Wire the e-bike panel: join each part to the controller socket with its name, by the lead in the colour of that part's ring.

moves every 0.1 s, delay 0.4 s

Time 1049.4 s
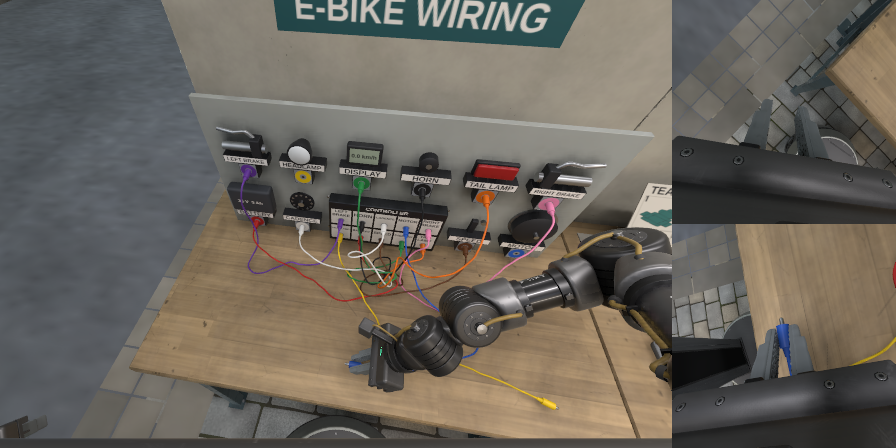C551 R509678291446584506518505598013e606600306 L360670262483590540592500539028e338552226 E500552

R565480507483520495500
R567486507484521497500e552470455
R566491508486521499500e548476449
R565496510489522501500e544485443
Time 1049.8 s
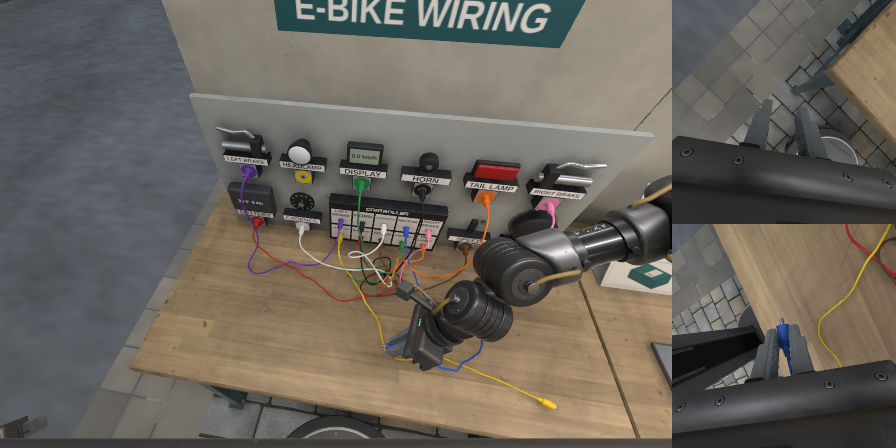C551 R529662295456590500541520589013e617576309 L360670262483590540592500539028e338552226 E500552

R564500512492522502500e539489441 L500500500
R565506514495523502500
R564509517499524502500
R564514520502526502500
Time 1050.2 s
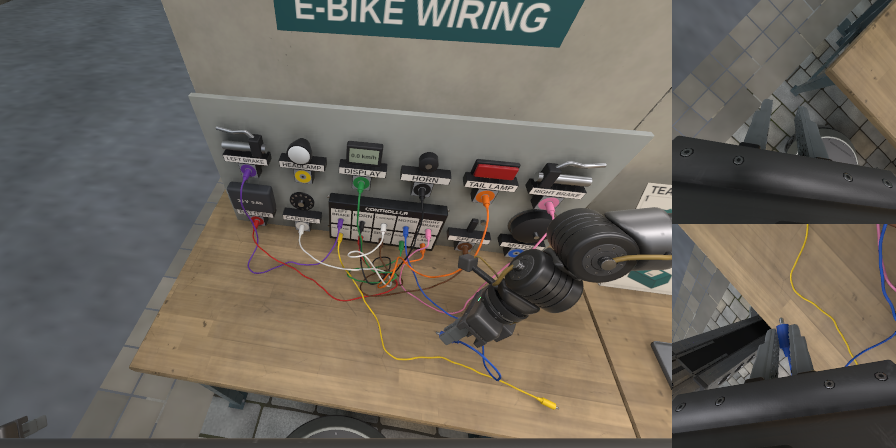C551 R555655298459591492565535567013e637563292 L359670262483590540592500539028e338552227 E500552

R563517525505527501500
R560520531509527498500
R558523536511527496500
R553527540513526494500
